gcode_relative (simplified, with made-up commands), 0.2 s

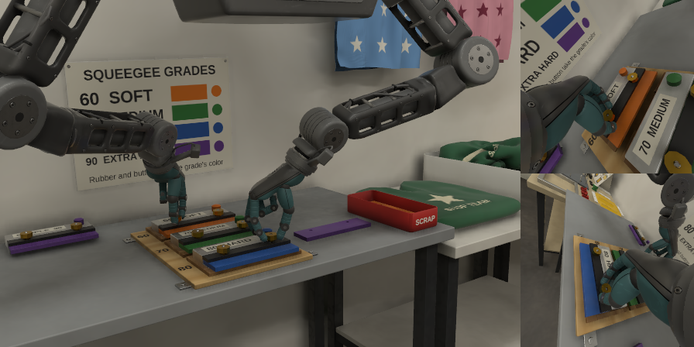R 51 -17 902, -1 1 -100, 61 79 0, 17, tips 15 30 124, 24 61 125, 6 63 125, -10 42 56. L 287 67 902, -1 0 -100, -81 59 0, 28, tips 15 -25 124, 23 -68 125, 6 -69 125, -10 -40 66. Base. Camera -773 578 1236, 80 -56 -21, -58 -82 -3

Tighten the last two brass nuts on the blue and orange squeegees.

T1 G91 G1 X0.2 Y0.3 Z-0.1 A-0.3 B0.0 C-23.5 S1.5
T2 G91 G1 X0.2 Y0.9 Z-0.2 A-0.2 B-0.2 C23.2 S20.1
T2 M100 (thumb) 0.1 -2.4 0.0
T2 M100 (index) 0.0 2.0 0.0
T2 M100 (middle) 0.0 1.0 0.0
